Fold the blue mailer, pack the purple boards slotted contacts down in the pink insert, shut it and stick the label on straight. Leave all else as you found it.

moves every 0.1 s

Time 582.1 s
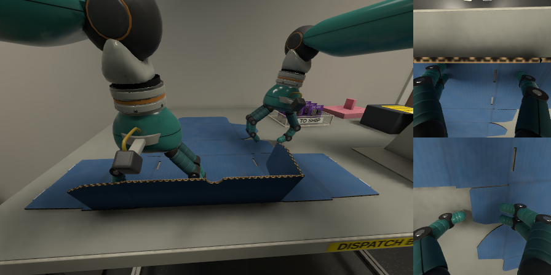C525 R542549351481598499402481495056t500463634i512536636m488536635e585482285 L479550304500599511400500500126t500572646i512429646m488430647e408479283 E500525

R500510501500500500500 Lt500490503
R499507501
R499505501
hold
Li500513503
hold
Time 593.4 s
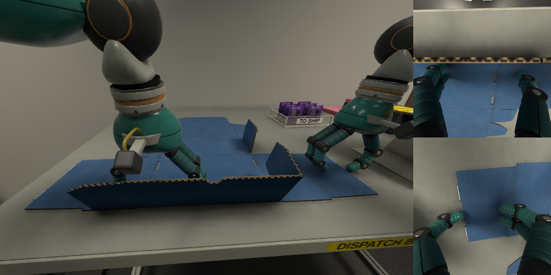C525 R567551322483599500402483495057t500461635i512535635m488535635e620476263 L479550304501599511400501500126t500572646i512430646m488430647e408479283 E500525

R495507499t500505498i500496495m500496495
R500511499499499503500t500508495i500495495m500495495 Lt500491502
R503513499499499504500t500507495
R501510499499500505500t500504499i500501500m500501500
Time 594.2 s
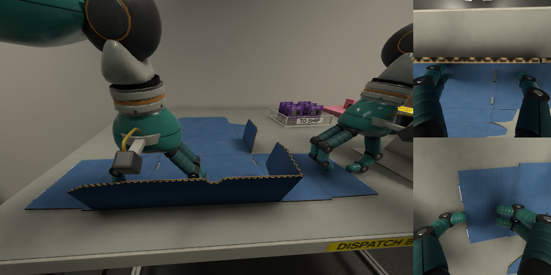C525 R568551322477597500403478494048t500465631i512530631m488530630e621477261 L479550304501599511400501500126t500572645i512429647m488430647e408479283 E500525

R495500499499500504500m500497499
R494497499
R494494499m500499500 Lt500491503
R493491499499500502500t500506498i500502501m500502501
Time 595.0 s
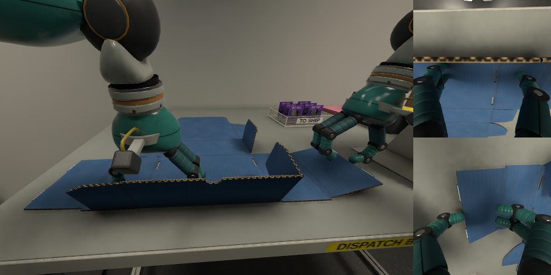C525 R567545321474596499404474495049t500463630i512530631m488529631e622475260 L479550304501599511400501500126t500573645i512430647m488430647e407479283 E500525

R489490499t500512497
R488491499t500513497
R487493499t500513497 Lt500490503
R484493499499499501500t500512497
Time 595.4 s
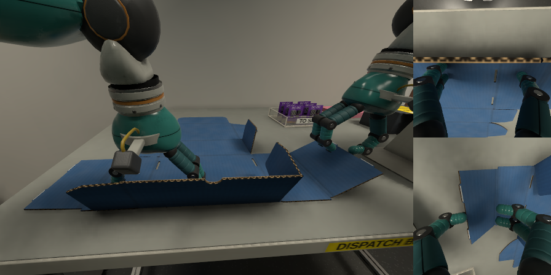C525 R565540321474597499404474495046t500466629i512530631m488529631e621473261 L479550304501599511400501500126t500573645i512430647m488430647e407479283 E500525

R481493499499499500500t500512498
R478493498499499501500t500510500
R477494498499499503500t500507502 Li500510503
R476497498499499504500t500502504
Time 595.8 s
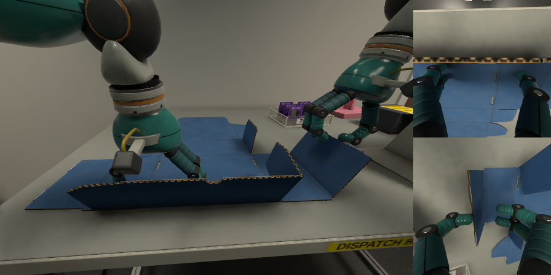C525 R558534321473596499404473495034t500478624i512530631m488529631e620471263 L479550304501599511400501500126t500573645i512430647m488430647e408479283 E500525

R476498499499500503500t500498505
R477500499499500503500t500494507e493500508
R478503499t500491508
R479507499499500500500t500489508
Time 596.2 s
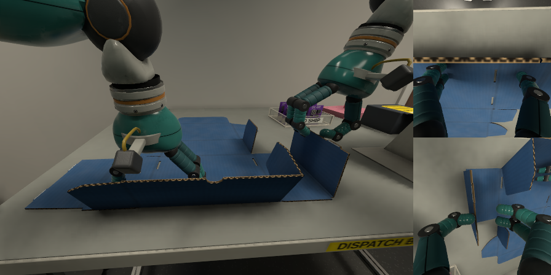C525 R550532321470595499405470494032t500480625i512530631m488529631e617471267 L479550304501599511400501500126t500572645i512429647m488430647e408479283 E500525

R480511499499500496500t500487508
R481511500500500492500t500491504
R486509500501500490500t500493501i500502500m500503500
R498500501t500495500
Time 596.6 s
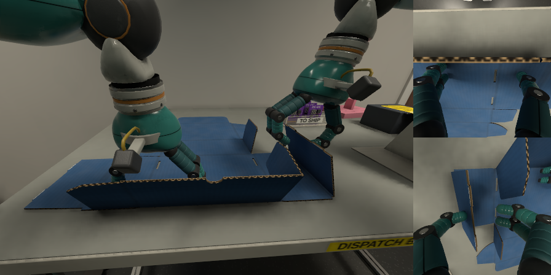C525 R542536320478598499403478495046t500466633i512530631m488529631e610472272 L479550304501599511400501500126t500572645i512429647m488430647e408479283 E500525

R511492501500500500500t500498499i500499500m500499500
R518497502500500497500t500506497i500496499m500496499
R519510502500500490500m500495499
R518517502500499487500t500507498i500496499
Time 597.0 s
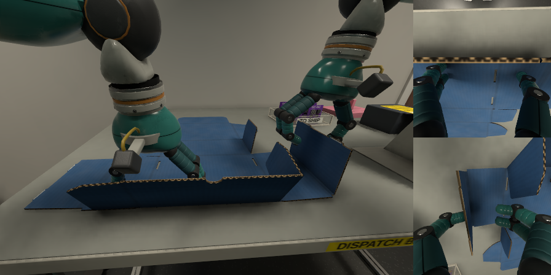C525 R548536320488599499401488495044t500467631i512528630m488528630e611471272 L479550304501599511400501500126t500572645i512429647m488430647e408479283 E500525

R518516502500500487500t500505498i500497499m500497499
R513510502501500492500t500504498m500497500
R505504501t500506497i500495499m500495499
Rt500505498i500495499m500495499 Lt500491503
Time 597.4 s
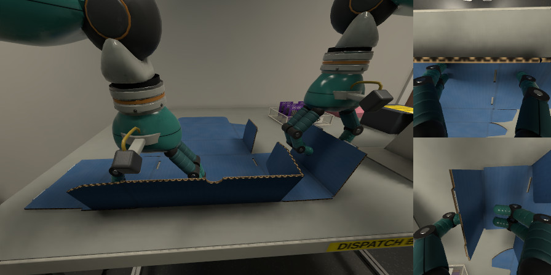C525 R554540320500600500400500494037t500472629i512526629m488525629e610471272 L479550304501599511400501500126t500572646i512429647m488430647e408479283 E500525

Rt500505498i500495499m500495499
Rt500505499i500495499m500496499
Rt500505500i500495500m500496500
Rt500505500i500495500m500495500
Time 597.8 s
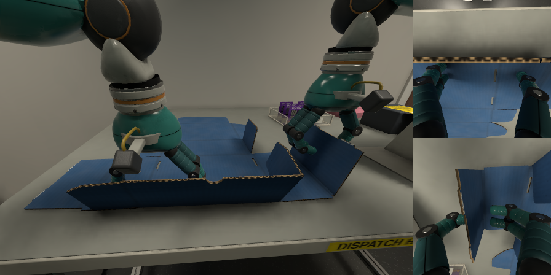C525 R554540320500600501400500494024t500478627i512519628m488519628e610471272 L479550304501599511400501500126t500572646i512429647m488430647e408479283 E500525

Rt500505499i500495499m500495499
Rt500506498i500495499m500494499
Rt500507498i500495499m500494499
Rt500506498i500495499m500495499
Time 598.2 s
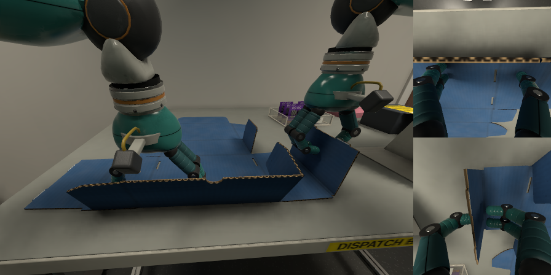C525 R554540320500600500400500494012t500484626i512513628m488513628e610471272 L479550304501599511400501500126t500572646i512429647m488430647e408479283 E500525

Rt500506499i500495499m500495499
Rt500506499i500494499m500495499
Rt500506499i500494499m500495499 Lt500492503
Rt500506498i500494499m500494499
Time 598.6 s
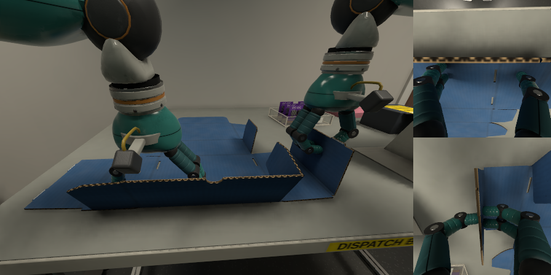C525 R554540320500600500400500494000t500490625i512507627m488507627e610471272 L479550304501599511400501500126t500572646i512429647m488430647e408479283 E500525

Rt500507498i500494499m500494499
Rt500508497i500493498m500493498
Rt500509496i500492497m500492497 Lt500492502
Rt500510495i500491496m500491496
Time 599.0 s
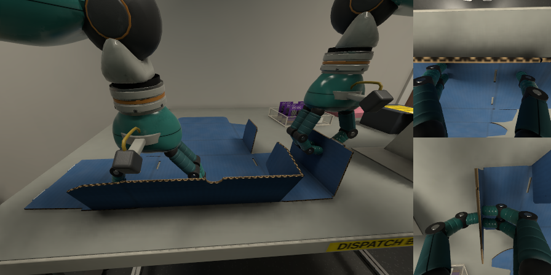C525 R554540320500600500400500494000t500491627i512506628m488506628e610471272 L479550304501599511400501500126t500572646i512429647m488430647e408479283 E500525

Rt500511494i500490495m500490495
Rt500512493i500489494m500489494
Rt500512492
R499500501
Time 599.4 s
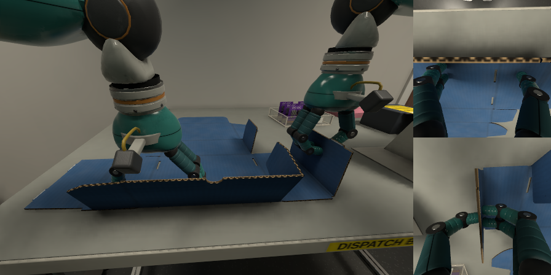C525 R554540320499600500400499494000t500491628i512506629m488506629e610471272 L479550304501599511400501500126t500572645i512429647m488430647e408479283 E500525

R496494501500500498500
R492488501500500496500
R489484501500500495500e488488508
R487483500500500496500
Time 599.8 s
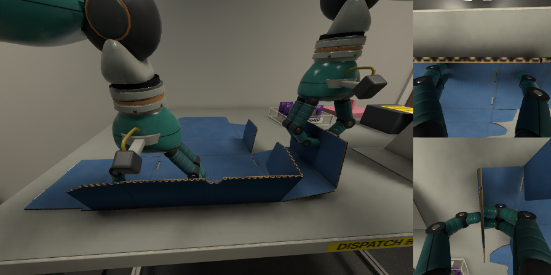C525 R551535320505600501400505495000t500491628i512506630m488506629e607468275 L479550304501599511400501500126t500572645i512429647m488430647e408479283 E500525

R485483500500500496500 Li500511504
R483485500500500496500
R481487500500500497500t500513491i500488492m500488492
R479488500500499497500
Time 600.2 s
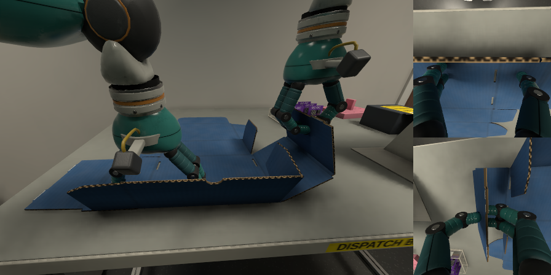C525 R545529320511599501401511495000t500490628i512506630m488506630e601465278 L479550304501599511400501500126t500572645i512429647m488430647e408479283 E500525

R478489500500500497500
R477491500500500497500
R476493500499500497500 Li500510503
R475495500499500497500
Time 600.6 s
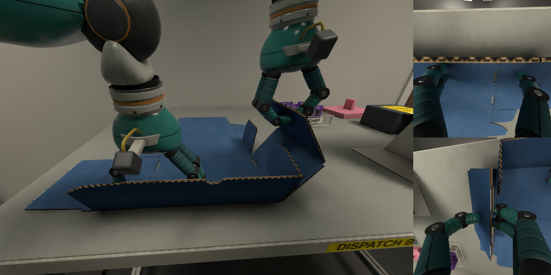C525 R536524319517599501402517495000t500490628i512507631m488507631e592463283 L479550304501599511400501500126t500572645i512430647m488430647e408479283 E500525

R475497500500499497500
R475500500500499497500
R474502500500500497500 Li500510502
R476504500500500497500t500513493i500485489m500485489
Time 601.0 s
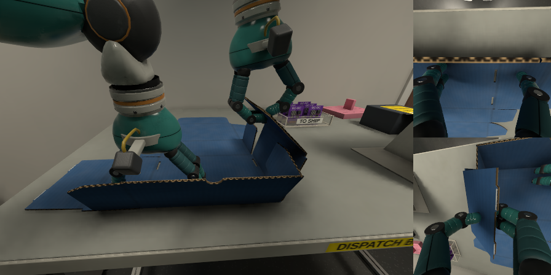C525 R524523319523597502403523495001t500490627i512508632m488508632e580462287 L479550304501599511400501500126t500572645i512429647m488430647e408479283 E500525

R485504501
R494503501
hold
Rt500510496i500488492m500488492 L498508499t500492501i500511501m500504500
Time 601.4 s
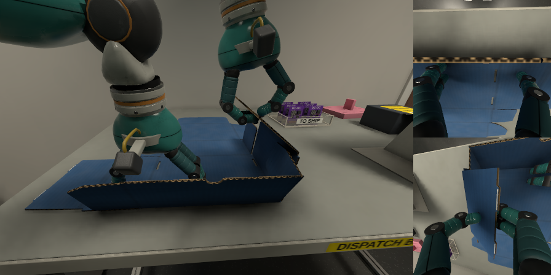C525 R522523319525597502403525495002t500490626i512508632m488508631e576462288 L479550304501599511400501500126t500572645i512429646m488430647e408479283 E500525

Rt500503499i500495498m500495498 L497489498t500486501i500515501m500512500
R500502501t500499500i500501500m500501500e501497500 L495466498499501501500t500487500i500514501m500512500
R501493501500500502500t500498500i500502500m500502500 L495449499500502500500t500492499i500512500m500511500
R502485501500500503500t500497500i500503499m500503499 L495452493499502500500t500496499i500511500m500511500e493468497
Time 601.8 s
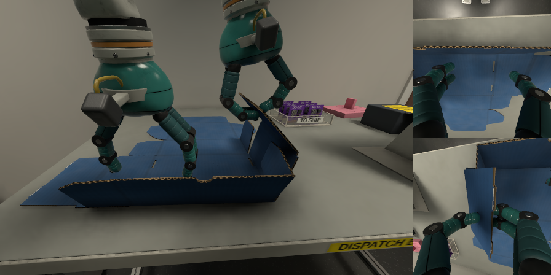C525 R522521318524597502403524495004t500488627i512510632m488509632e577460288 L477537303500599510400500501099t500559646i512444647m488442647e406471282 E500525

R500479501499500503500t500496501i500504500m500505500 L492470477498501501500t500496500i500511500m500512500
R496478501499500504500t500486501i500513499m500514499 L490490460498501501500t500495500i500512496m500512499
R487483503499500504500t500477502i500520499m500520499 L488503452498502501500t500492500i500505500m500510496
R479492503499500504500t500475509i500526509m500525509 L488509453t500491500i500504496m500505497
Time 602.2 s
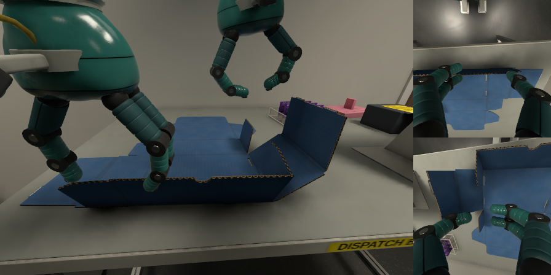C525 R518512319517598501402517494037t500470629i512525632m488525631e577456287 L473529285499600508400499504077t500552646i512457645m488458644e400465279 E500525

R476504503500500504500t500472517i500528515m500527515 L493508471t500490498m500503497
R478512504500500504500t500481514m500520512 L498504490498500500500t500496498i500501499m500501499
R486521503499500503500t500489508 Lt500492500i500508498m500508498
R493527502500500504500i500507502m500507502 L500501501t500498498i500500499m500500499
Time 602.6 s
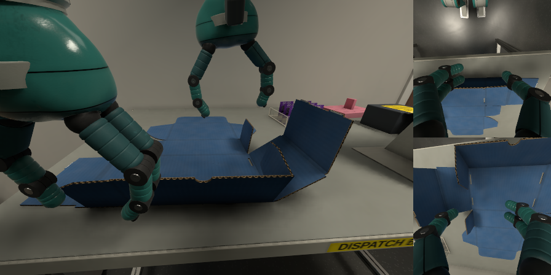C525 R510518321512599500401512494085t500447645i512549646m488549645e571460289 L472531280499600507400499504063t500543644i512462643m488463642e399467278 E500525

R496529501500500504500e504514500 Lt500492500i500504500m500503500
R499529501500500504500 Lt500487498i500507499m500507499
R499530501500500504500t500499500i500501500 Lt500501498i500498500m500497500
R500531501499500504500
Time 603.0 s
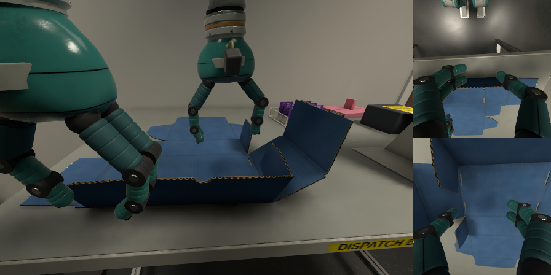C525 R509530321506600500400506494089t500446646i512553647m488553646e573467289 L472531280499600507400499504056t500537642i512464642m488464642e398467278 E500525

R499529501499500504500
R499528501500500504500
R499524501500500503500
R499520500500500503500
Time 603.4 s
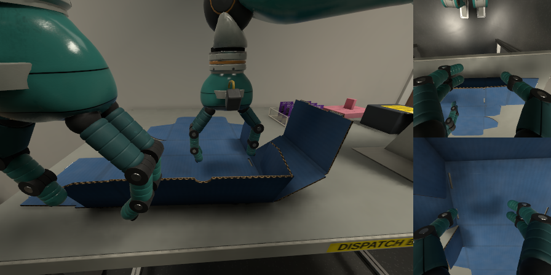C525 R509541322501600500400501495090t500446646i512553647m488553646e575474288 L472531280499600507400499504065t500542641i512460642m488460642e398467278 E500525

R499520500
R500521500
R500518499
R500513500
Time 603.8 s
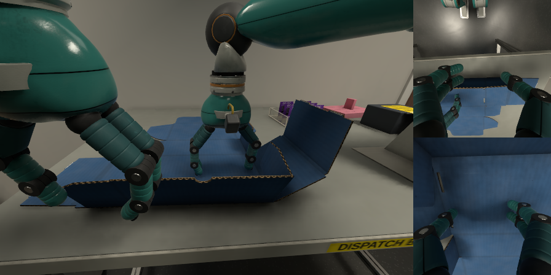C525 R508549322500600500400500494090t500446646i512553647m488553646e575479288 L472531280499600507400499504065t500542641i512460642m488459642e398467278 E500525

R501512500
R501515500
R501516500
Ri500502501
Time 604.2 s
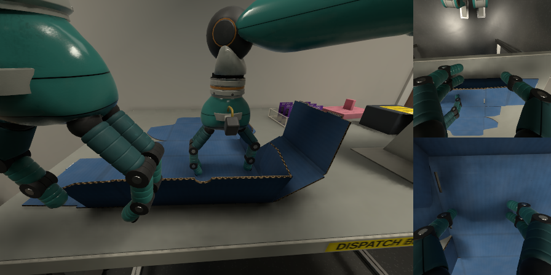C525 R508549322498600501400498494089t500445645i512551646m488551646e575480288 L472531280499600507400499504065t500542641i512460642m488459642e398467278 E500525

Rm500502501
Rt500502501i500503501
Rm500503501
Ri500504501 L500499502
L500498503
Rt500502501m500504501 L500498504
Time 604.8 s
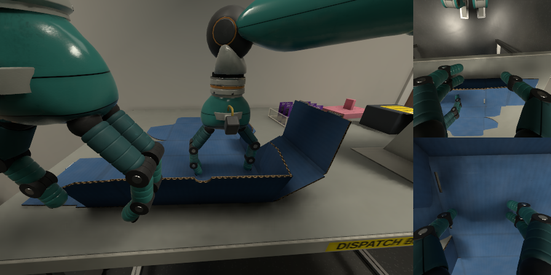C525 R508549322498600501400498494089t500445645i512551646m488552646e575480288 L472531280499600507400499504065t500542641i512460642m488459642e398467279 E500525

Ri500504501
Rt500503501i500505501
Rm500504501
hold
Ri500505501m500504501 L498503504
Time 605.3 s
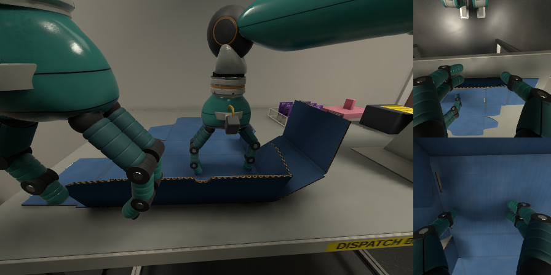C525 R508549322498600501400498494089t500446646i512552647m488552647e575480288 L472531281499600507400499504065t500542641i512460642m488459642e398467279 E500525

L491514511500501500500
Ri500505501 L487525516500502500500
L491527519
Rm500504500 L497520520t500501501i500498501m500499501
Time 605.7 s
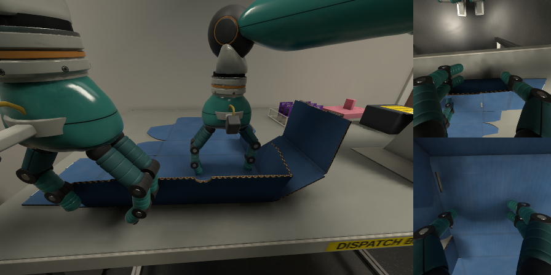C525 R508549322498600501400498494089t500446646i512552647m488552647e575480288 L468540286499600507400499506065t500542641i512460642m488459642e395472277 E500525

Ri500506500 L499505520500502500500
Rm500505500 L499494520500505500500t500502503i500498503m500498504
L499492519497508500500t500501502
L499494517495510500500t500503503i500498503m500497504
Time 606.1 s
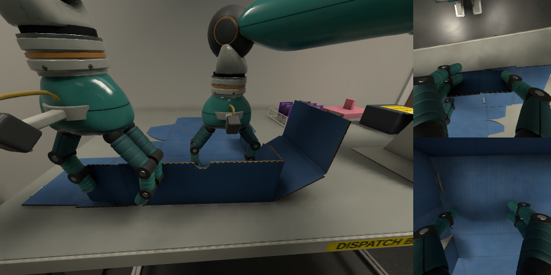C525 R508549322498600501400498494089t500446646i512552647m488553647e575480288 L467539295500600504401499515070t500544644i512457645m488457646e396471277 E500525

L500497513497512500500m500498503
L500499509499512500500t500502502m500499501
Rt500501500 L500499507500512500500
L501499507500512500500m500501499
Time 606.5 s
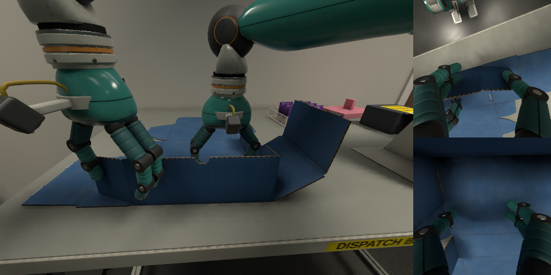C525 R508549322498600501400498494089t500446646i512552647m488553647e575480288 L467539297500600502405499531074t500547646i512456646m488455647e397471278 E500525

Ri500506499m500505499 L502500507500512500500e504496502
L502501507500512501500
L502501507500511501500
Ri500506500 L502501506500511500500t500497497i500502498m500502498
